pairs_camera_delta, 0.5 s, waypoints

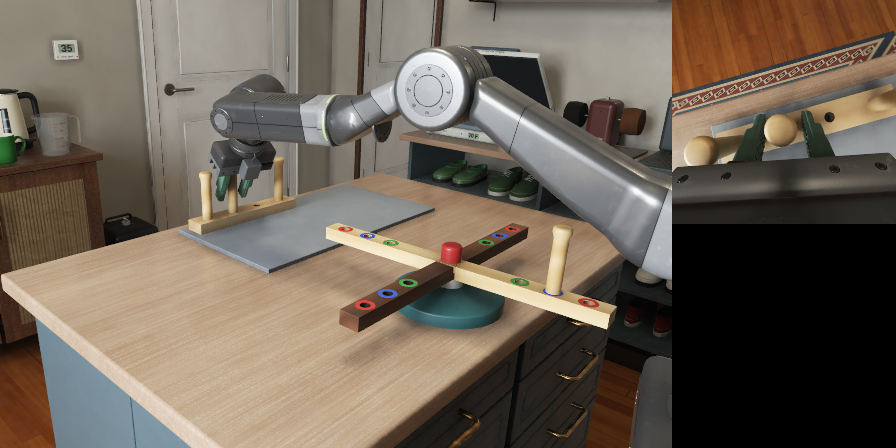R -203 -63 1150, -33 65 68, 81 -18 56, 38. Base. Camera 397, 3 -94 -33

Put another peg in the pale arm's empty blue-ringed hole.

position x=+0 y=+1 z=+0 rotation rx=+0.0 ry=-0.1 rz=+0.3 grip=-38
